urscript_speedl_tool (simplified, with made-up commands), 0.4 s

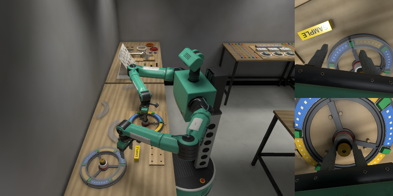R -24 1024 1174, -1 100 -1, -14 -1 -99, 38. L -136 976 795, 0 100 0, -53 0 -85, 73. Base. Camera 1104, 0 58 82, 100 1 0

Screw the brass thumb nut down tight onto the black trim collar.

right: speedl(in_tool([0.002, 0.004, 0.001, 0.00, 0.00, 0.12]), a=5)
right: rq_move(255)
left: speedl(in_tool([0.000, 0.000, 0.000, 0.00, 0.00, 0.00]), a=5)
left: rq_move(86)
set_base([0.000, 0.000, 0.000])
